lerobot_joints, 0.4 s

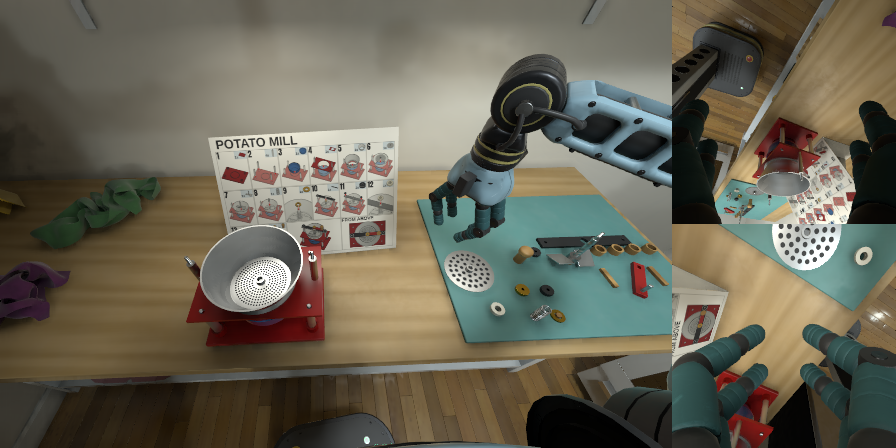R joints 106 72 -92 121 -79 98 26, 393 -273 1062, 0 1 -100, -91 -41 -1, 28, tips 18 -22 131, 19 22 131, -19 22 131, -19 -22 131. L joints 93 116 -59 112 -63 116 28, 247 473 1161, 8 -22 -97, 93 36 0, 112, tips 19 66 131, 19 -66 131, -19 -66 131, -19 66 131. Torso joints 714. Base. Camera 129 -12 1411, 64 -11 -76, -16 -99 0
{"right_j1.pos": 105.7, "right_j2.pos": 72.2, "right_j3.pos": -91.6, "right_j4.pos": 121.4, "right_j5.pos": -78.6, "right_j6.pos": 97.9, "right_j7.pos": 26.2, "right_grip.pos": 25, "right_thumb_x.pos": 18.5, "right_thumb_y.pos": -22.1, "right_thumb_z.pos": 131.3, "right_index_x.pos": 18.6, "right_index_y.pos": 22.1, "right_index_z.pos": 130.8, "right_middle_x.pos": -18.6, "right_middle_y.pos": 21.7, "right_middle_z.pos": 130.7, "right_ring_x.pos": -18.6, "right_ring_y.pos": -21.8, "right_ring_z.pos": 130.9, "left_j1.pos": 93.1, "left_j2.pos": 115.9, "left_j3.pos": -58.9, "left_j4.pos": 112.4, "left_j5.pos": -62.6, "left_j6.pos": 115.9, "left_j7.pos": 28.2, "left_grip.pos": 100, "left_thumb_x.pos": 18.6, "left_thumb_y.pos": 66.1, "left_thumb_z.pos": 131.1, "left_index_x.pos": 18.6, "left_index_y.pos": -66.1, "left_index_z.pos": 131.0, "left_middle_x.pos": -18.6, "left_middle_y.pos": -66.1, "left_middle_z.pos": 131.0, "left_ring_x.pos": -18.6, "left_ring_y.pos": 66.1, "left_ring_z.pos": 131.0, "t1.pos": 713.5, "forward.pos": 0.0, "left.pos": 0.0, "turn_left.pos": 0.0}

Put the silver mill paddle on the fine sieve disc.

{"right_j1.pos": 103.5, "right_j2.pos": 87.0, "right_j3.pos": -90.9, "right_j4.pos": 110.1, "right_j5.pos": -85.3, "right_j6.pos": 101.3, "right_j7.pos": 31.8, "right_grip.pos": 25, "right_thumb_x.pos": 18.5, "right_thumb_y.pos": -22.0, "right_thumb_z.pos": 131.3, "right_index_x.pos": 18.6, "right_index_y.pos": 22.7, "right_index_z.pos": 131.1, "right_middle_x.pos": -18.6, "right_middle_y.pos": 21.1, "right_middle_z.pos": 130.8, "right_ring_x.pos": -18.6, "right_ring_y.pos": -21.1, "right_ring_z.pos": 130.9, "left_j1.pos": 93.0, "left_j2.pos": 115.8, "left_j3.pos": -58.8, "left_j4.pos": 112.4, "left_j5.pos": -62.7, "left_j6.pos": 115.9, "left_j7.pos": 28.3, "left_grip.pos": 100, "left_thumb_x.pos": 18.6, "left_thumb_y.pos": 66.1, "left_thumb_z.pos": 131.0, "left_index_x.pos": 18.6, "left_index_y.pos": -66.1, "left_index_z.pos": 131.0, "left_middle_x.pos": -18.6, "left_middle_y.pos": -66.1, "left_middle_z.pos": 131.0, "left_ring_x.pos": -18.6, "left_ring_y.pos": 66.1, "left_ring_z.pos": 131.0, "t1.pos": 713.6, "forward.pos": 0.0, "left.pos": 0.1, "turn_left.pos": 0.0}
